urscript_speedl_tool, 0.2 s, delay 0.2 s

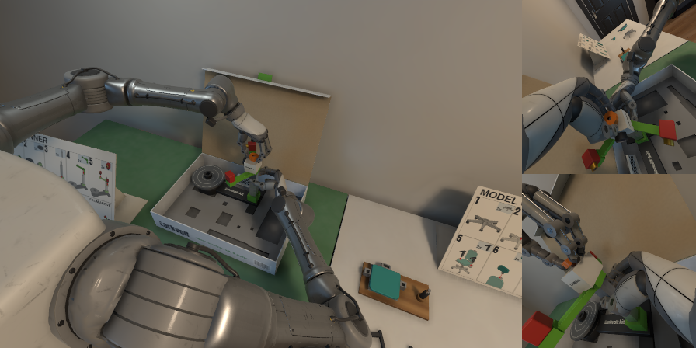R -10 707 675, -88 24 41, 42 -1 91, 18, tips 16 34 134, 25 68 135, 7 68 135, -11 47 60. L -14 605 675, -1 100 1, -96 -1 27, 24, tips 15 -31 134, 26 -71 135, 7 -73 135, -11 -45 62. Base. Camera 1678, 1 72 70, 100 -2 0

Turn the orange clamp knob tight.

speedl(in_tool([0.000, 0.000, 0.000, 0.00, 0.00, 0.00]), a=5) # right
rq_move(246) # right
set_thumb([-0.005, 0.000, 0.000]) # right
set_index([0.000, 0.000, 0.000]) # right
set_middle([0.000, 0.000, 0.000]) # right
set_ring([0.000, 0.000, 0.000]) # right
speedl(in_tool([-0.001, -0.003, -0.005, 0.03, 0.01, 1.91]), a=5) # left
rq_move(231) # left
set_thumb([0.000, 0.000, 0.000]) # left
set_index([0.000, 0.000, 0.000]) # left
set_middle([0.000, 0.000, 0.000]) # left
set_ring([-0.005, -0.004, -0.004]) # left
set_base([0.000, 0.000, 0.00])
